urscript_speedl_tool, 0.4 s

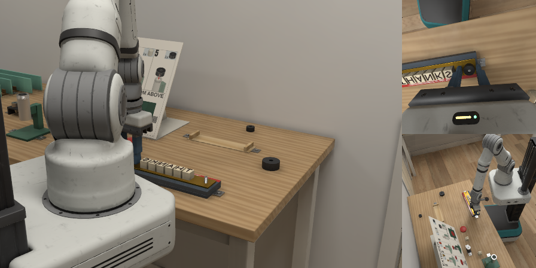R -167 476 1110, 0 100 0, -83 0 56, 33. Base. Camera 513, 1 35 94, 100 -2 0

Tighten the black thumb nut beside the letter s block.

speedl(in_tool([0.000, 0.000, 0.000, 0.00, 0.00, -0.60]), a=5)
rq_move(255)
set_base([0.000, 0.000, 0.000])
